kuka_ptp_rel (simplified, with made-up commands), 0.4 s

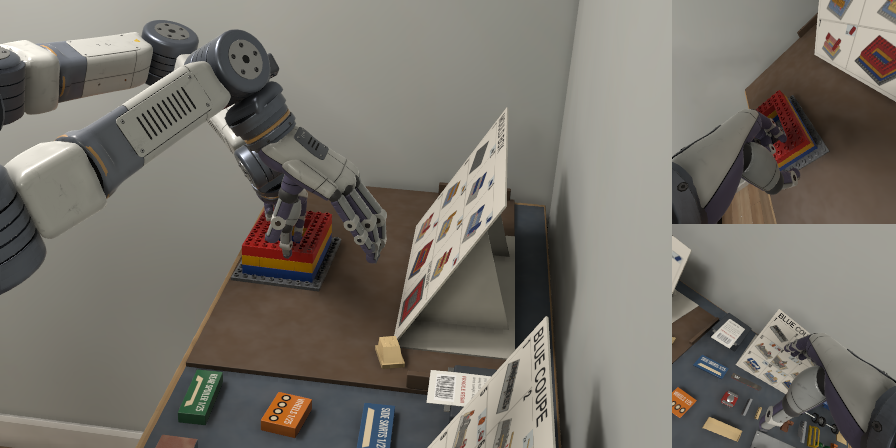R joints 106 26 -86 90 -109 85 -116, 620 -66 1225, 0 0 -100, 100 0 0, 96, tips 15 -12 123, 21 106 124, 4 106 125, -13 107 122, -28 104 102. L joints 81 63 -99 109 54 -102 135, 484 405 958, 1 0 -100, -6 -100 0, 29, tips 15 -17 124, 16 -78 127, 6 -43 74, -10 -41 66, -22 -39 60. Torso joints 764. Base. Camera 788 -1029 1742, -14 88 -45, 99 17 2

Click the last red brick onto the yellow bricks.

R: PTP_REL {A1 0.00, A2 0.19, A3 0.03, A4 0.20, A5 0.01, A6 -0.01, A7 0.03}
L: PTP_REL {A1 -1.17, A2 1.39, A3 -0.15, A4 2.47, A5 -0.84, A6 -0.01, A7 1.50}
L: GRIP(28.0)
L: SET_index({index_x -0.5, index_y 1.9, index_z -1.0})
